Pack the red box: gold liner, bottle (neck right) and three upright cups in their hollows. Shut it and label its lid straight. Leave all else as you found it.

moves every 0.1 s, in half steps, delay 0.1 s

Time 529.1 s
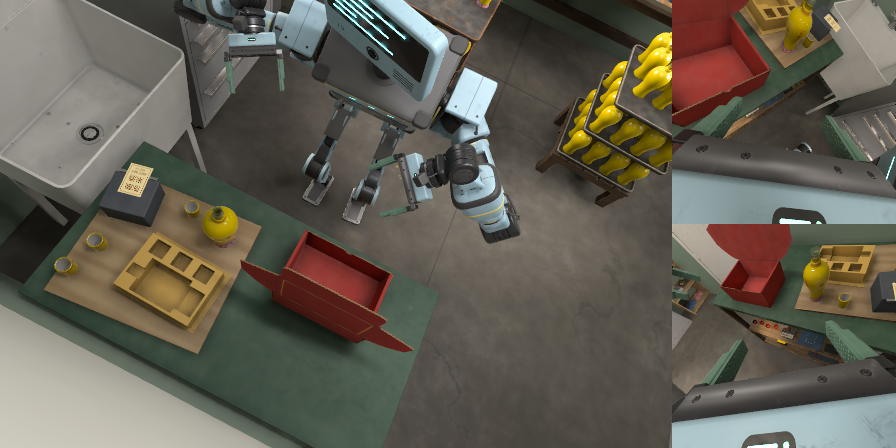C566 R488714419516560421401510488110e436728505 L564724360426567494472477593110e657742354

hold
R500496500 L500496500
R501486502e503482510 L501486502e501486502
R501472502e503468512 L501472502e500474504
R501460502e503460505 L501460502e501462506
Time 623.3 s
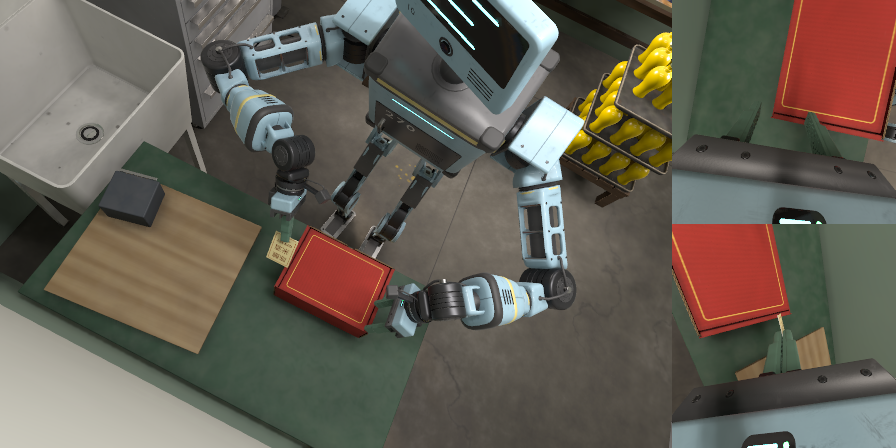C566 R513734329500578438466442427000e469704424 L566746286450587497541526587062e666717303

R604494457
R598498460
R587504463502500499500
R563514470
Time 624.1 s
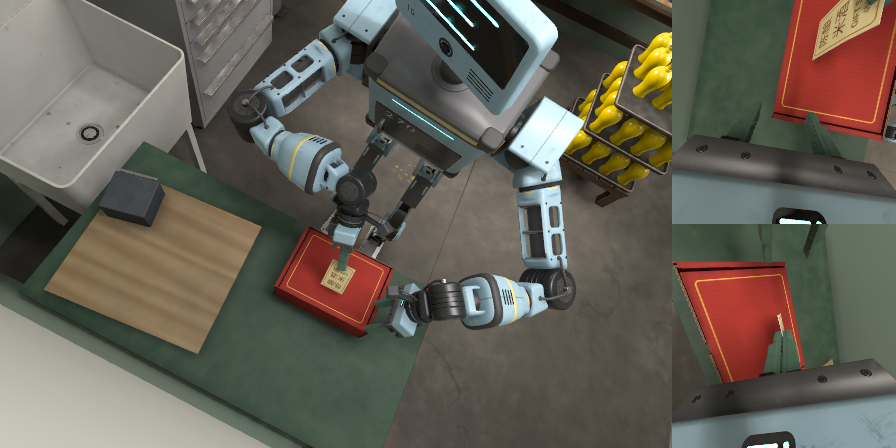C566 R545736315500580440465444425000e486707395 L566746286450587498541526587062e666717303

hold
R500500500
hold
hold
R500506500
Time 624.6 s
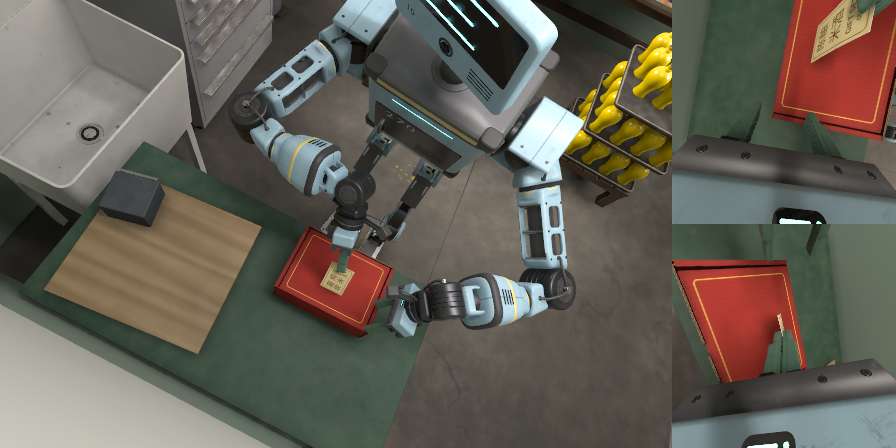C566 R545738314500580441465445425000e487707395 L566746286450587498541526587062e666717303

R499512498
R499518498
R500522500 L498500501
R503524507 L493502503
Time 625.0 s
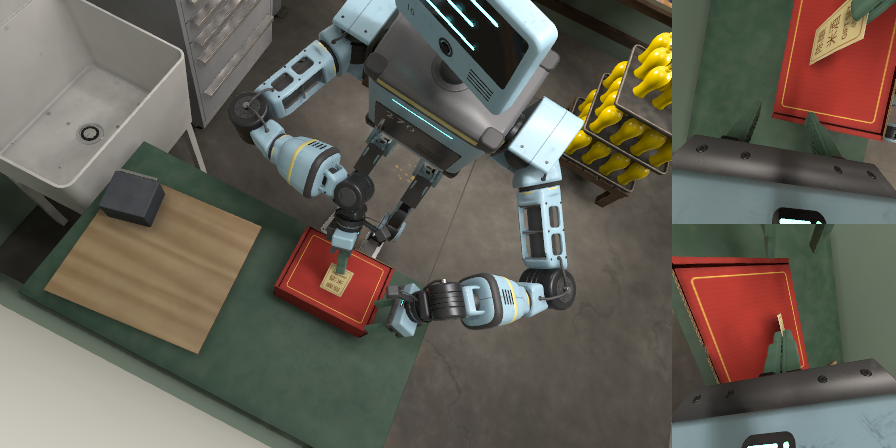C566 R545741314501580441465445425000e487708396 L566746286450587498541526587062e666717303

R506520513498500501500 L481504507
R508520516 L460508515
R506520517498500501500 L441512521
R506522517496500502500 L431514527500498500500
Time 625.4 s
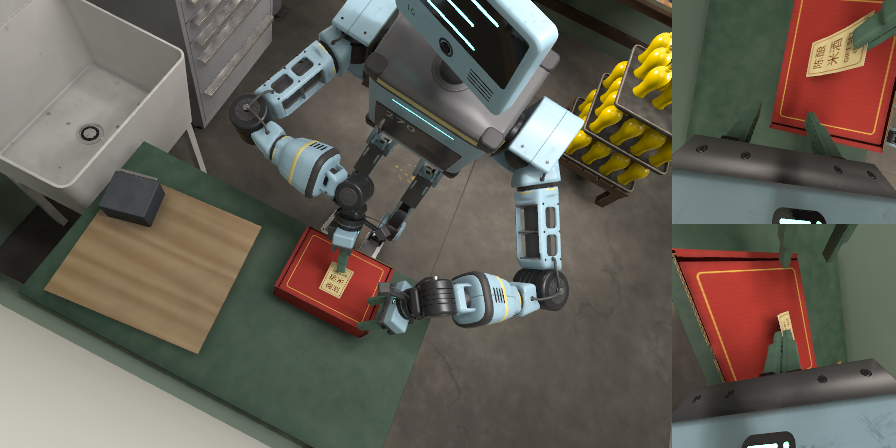C566 R546745317500580440465444425000e486711397 L560747289450587498541526587062e662718303

R507524514 L427516528
R506526513498500501500 L432518528
R504524509 L437518526
R503520505 L449518522
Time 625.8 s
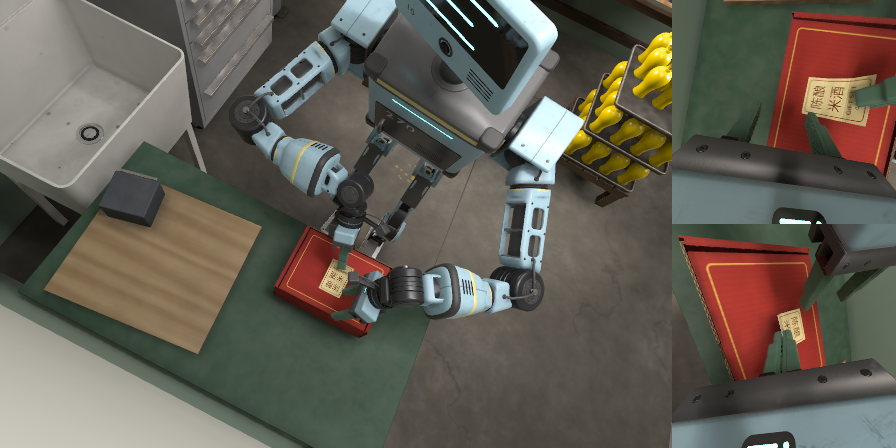C566 R547750320499579438466442426000e486715399 L545751294451587497540526588062e648721303

R502514504 L460518519
R501508502 L477520511
R500502500 L489518505
L496514502
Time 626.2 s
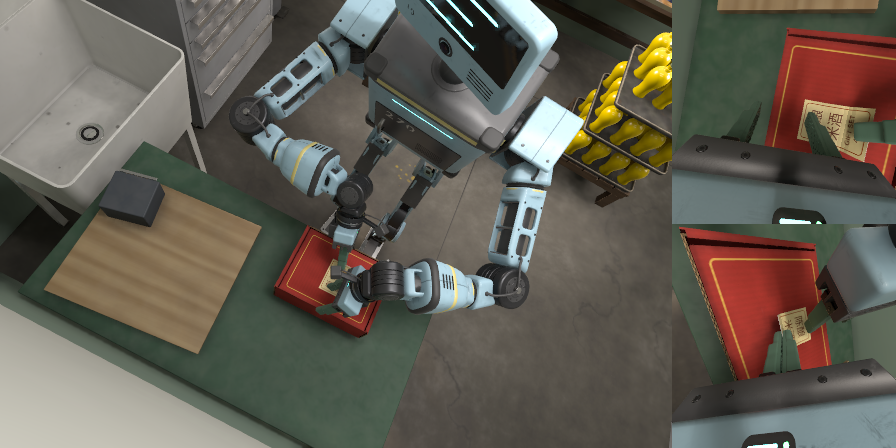C566 R548753320499579438465442426000e486717400 L538755298451587497540526588062e640723305

L500510500
L500508500
hold
hold
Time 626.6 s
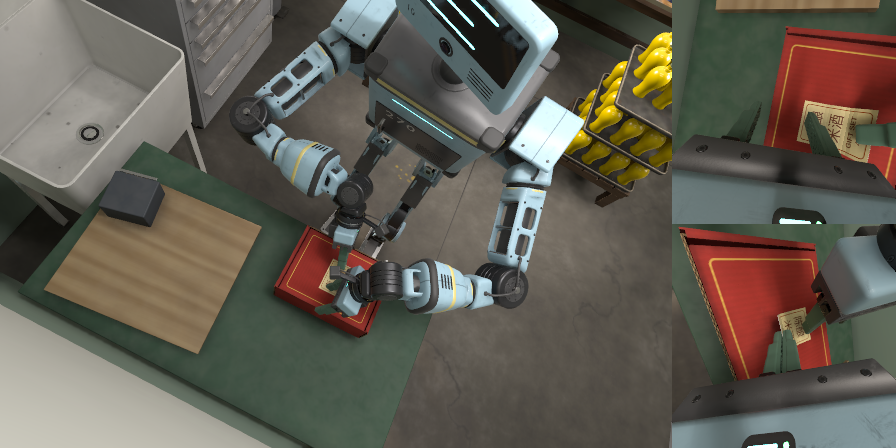C566 R548753320499579438466442426000e486717400 L538756298450587497540526588062e639723305

R500500500500500500514
hold
hold
hold
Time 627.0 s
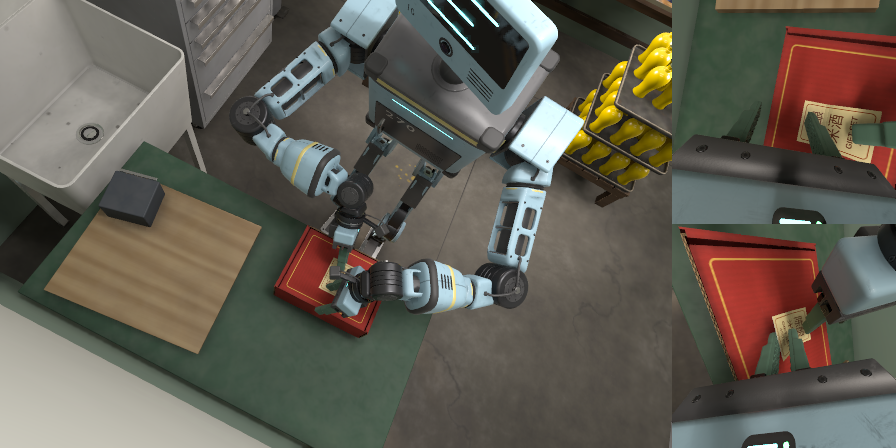C566 R548753320499579438466442426014e486717400 L538756298450587498540526588062e639723305

R500498500
R502496504
R505490511
R509482518e496486500
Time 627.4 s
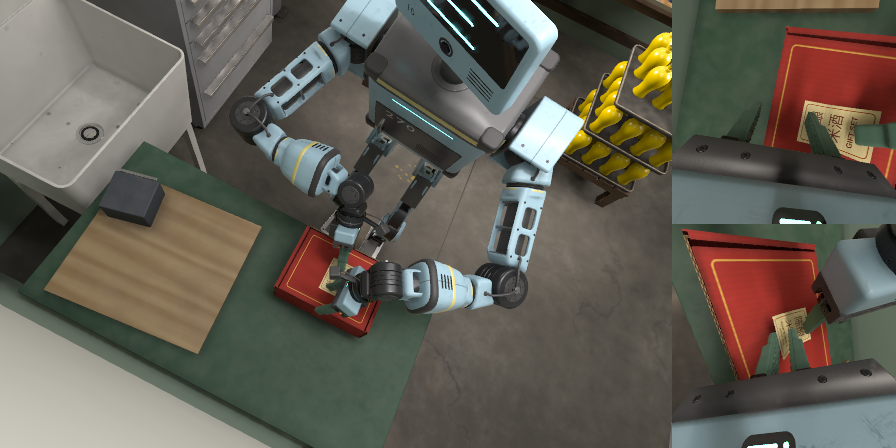C566 R548752321499579438465442426014e486717400 L538756298450587498540526588062e639723305

R506476526
R499474536
R480474545502500499500 L500502500
R454472553505500497500 L500492500
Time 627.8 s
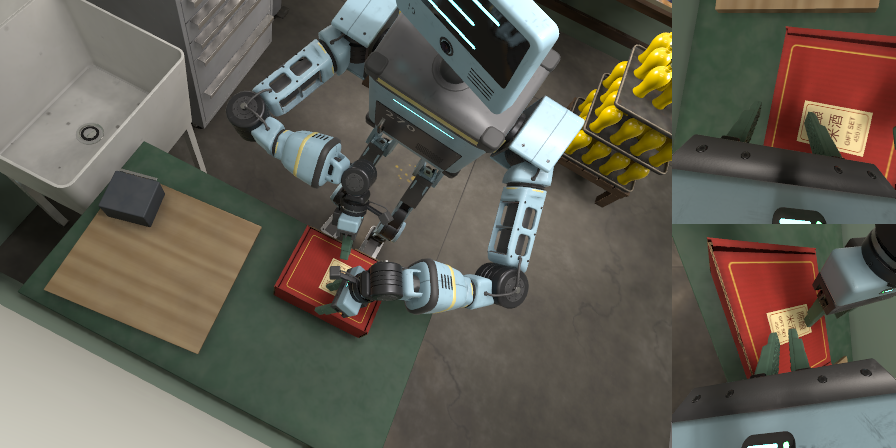C566 R549747328499579438466442426014e485714401 L538756298450587498540526588062e639723306

R428476554513500494500 L507488514
R411482549518500491500 L518488538
R402484545522500490500 L521498543
R397484545522500490500 L513506527
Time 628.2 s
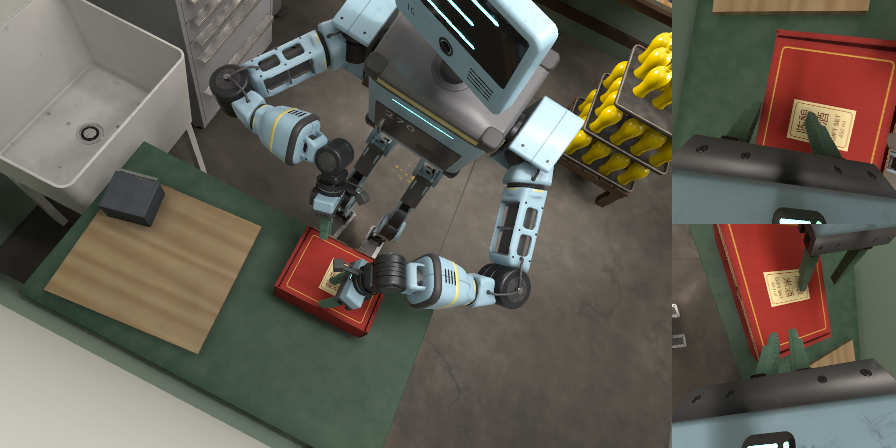C566 R532742339503584446463451421014e474709415 L540754303450587497540526588062e641723305

R396486543522500490500 L503512507
R398486542524500491500e472466576 L501514502
R421488534518500491500 L500512500
R462494518509500496500
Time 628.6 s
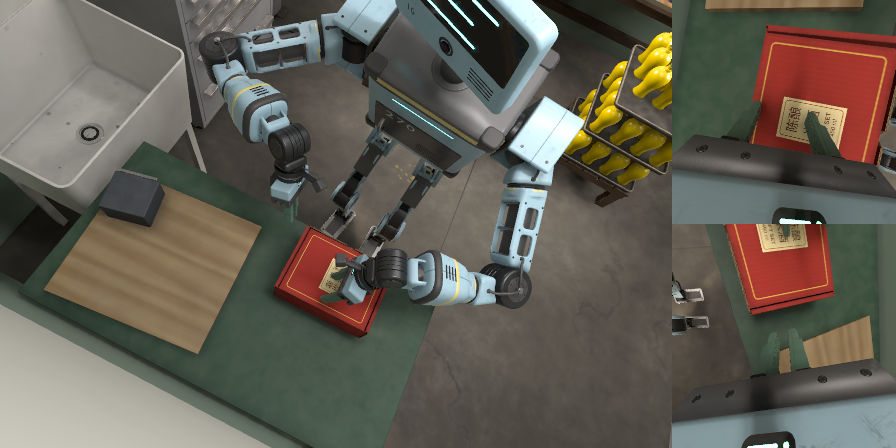C566 R511739348510591461460468414014e466703433 L541756305450587497540526588062e643725306

L500500500
L502492499
R501500497 L509488514
L517490536
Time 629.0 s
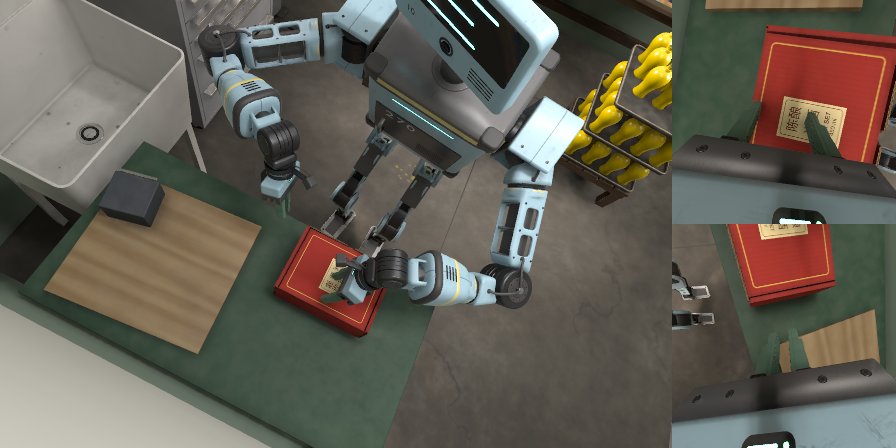C566 R508739349511592463460470414014e465701436 L541755305451587497540526588062e643724306

L518498542
L511506523
L503510507
L500512500
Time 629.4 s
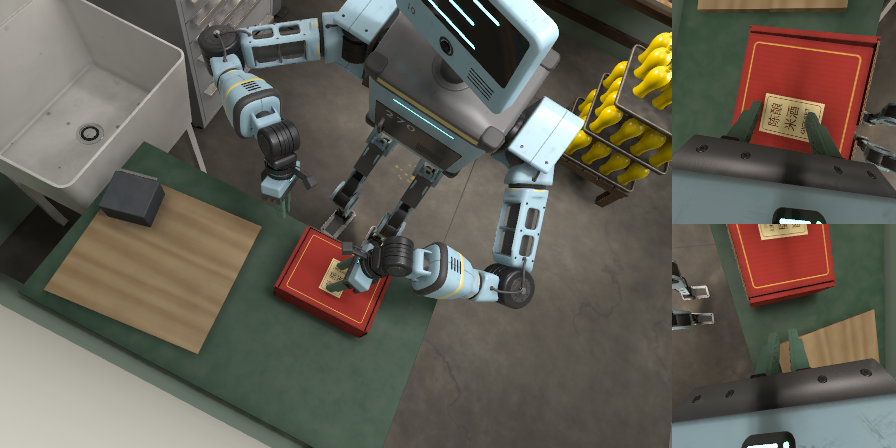C566 R508739349511592463460470414014e466701436 L544755312450587497540526588062e645725306

L500510500
hold
L500504500
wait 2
R500500500500500500540 L500498500
R500500500500500500540 L502488499
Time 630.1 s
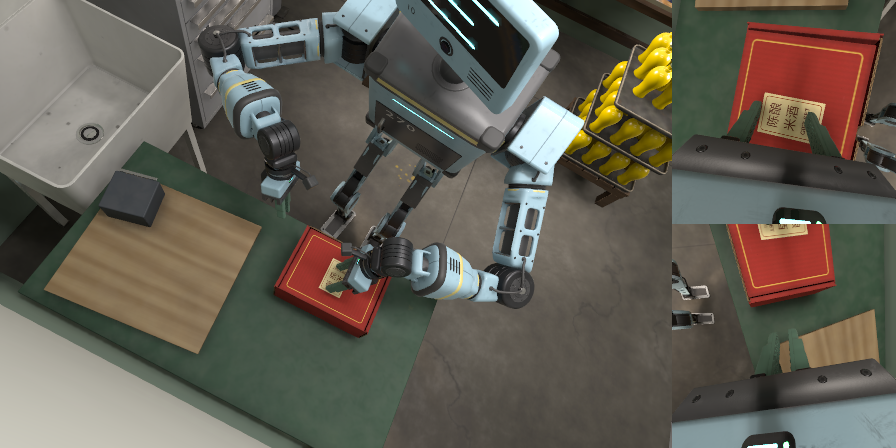C566 R508739349511592463460470414014e466701436 L544756312450587497540526588062e645726306

R500500500500500500540 L505474497
R500500500500500500532 L513462494
L526452485
L541446478
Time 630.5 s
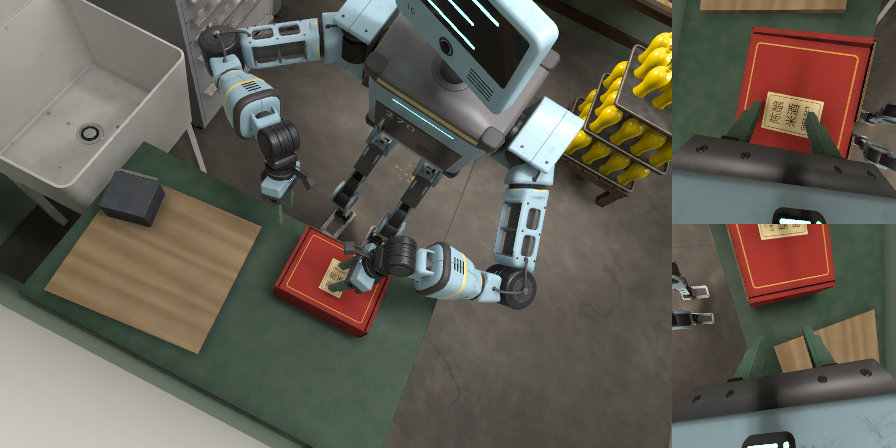C566 R508739349511592463460470414059e466701436 L546752311451587497540526588062e646724305

L554444470
L560444467
L559452470
L550460474
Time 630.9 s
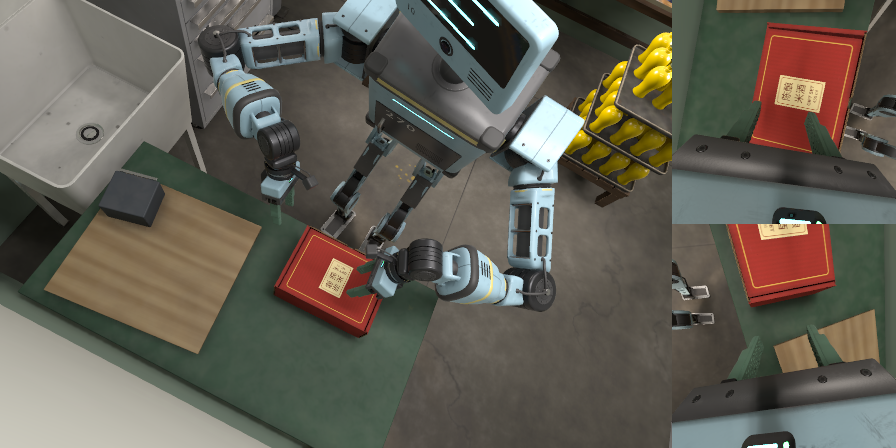C566 R508739349511592463460470414062e466701436 L556740305450587497540526588062e655718302

L535472481
L521482488
L511492495
hold
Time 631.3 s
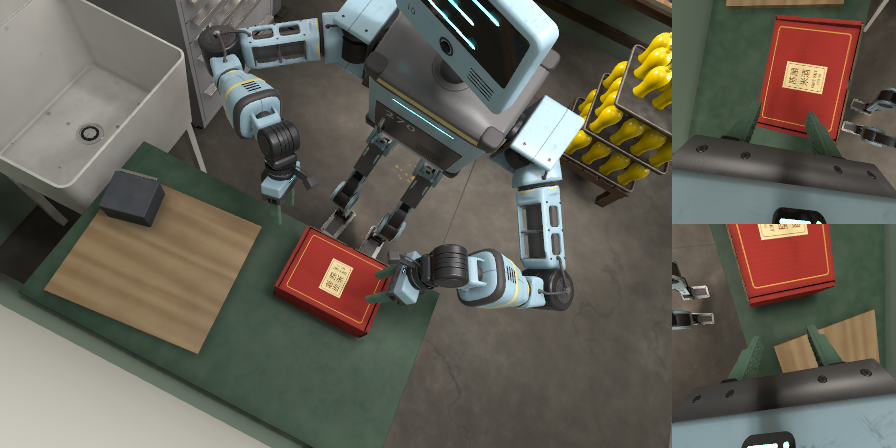C566 R508739349511592463460470414062e466701436 L564733301450587497540526588062e662714302

hold
hold
hold
hold
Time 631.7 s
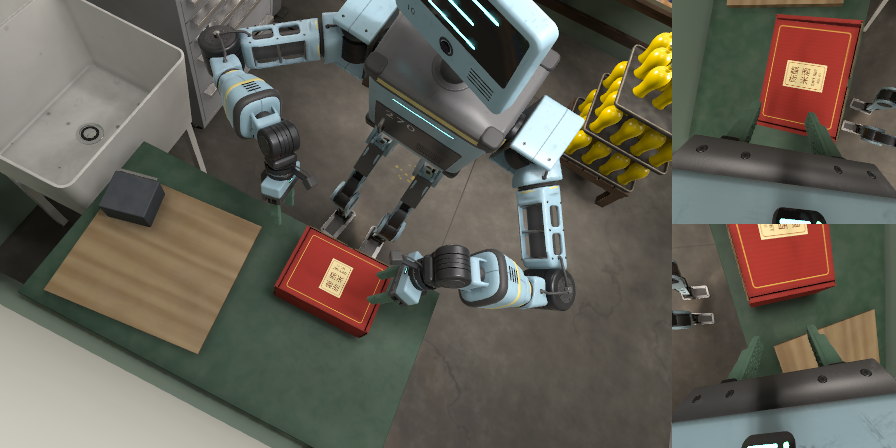C566 R508739349511592463460470414062e466701436 L565732301450587497540526588062e663714302

hold
hold
hold
hold
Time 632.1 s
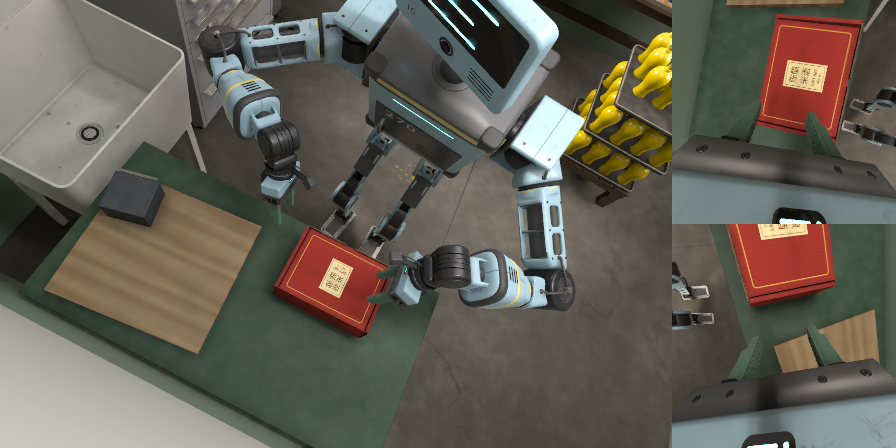C566 R508739349511592463460470414062e466701436 L565733301450587497540526588062e663714302

done
